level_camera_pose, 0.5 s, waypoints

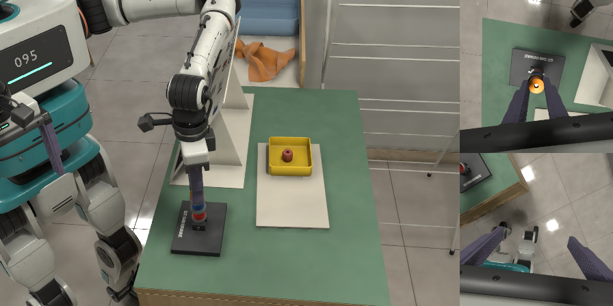R -377 614 612, 0 100 0, -66 0 -75, 128. L -90 764 741, 0 100 0, -20 0 98, 28. Base. Camera 892, -2 66 75, 100 2 0
R406654403500600500434500425128 L478691435500600500480500598028 B500500500

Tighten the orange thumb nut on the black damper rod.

L478691435500600500578500562024
